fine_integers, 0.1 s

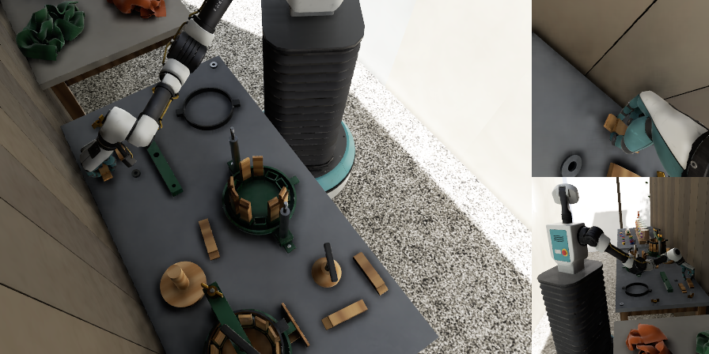R 465 -660 32, -16 -8 -98, 47 -88 0, 14, tips 15 26 124, 15 67 125, 7 43 73, -10 40 65, -21 39 58. Base. Camera 1099 -182 1104, -48 1 -87, 4 100 -1
46453,-65969,3158,29973,7447,-2688,1425,1494,2576,12408,1496,6662,12510,664,4341,7251,-988,4011,6461,-2130,3895,5795,0,0,0

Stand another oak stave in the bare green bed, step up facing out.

45359,-66554,5742,29987,7447,-2702,1170,1500,2724,12345,1503,6530,12477,657,4330,7270,-993,4017,6476,-2098,3890,5796,0,-2,-4
